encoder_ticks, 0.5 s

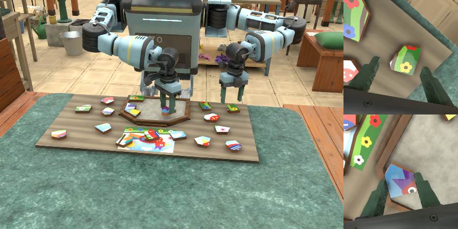R joints 114 2 -97 84 87 -82 128, 470 61 72, -1 0 -100, -72 -69 1, 45. L joints 106 76 -93 134 78 -82 -97, 353 323 67, 0 0 -100, -40 92 0, 69. Torso joints 392. Base. Camera 1633 176 716, -86 -7 -50, -10 100 2
3345,2076,940,3000,3043,1114,3502,45,3256,2913,987,3574,2932,1120,942,69,392,0,0,2048

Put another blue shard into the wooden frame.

3340,2062,941,2980,3038,1118,3502,35,3249,2925,985,3568,2926,1127,934,69,393,0,0,2048
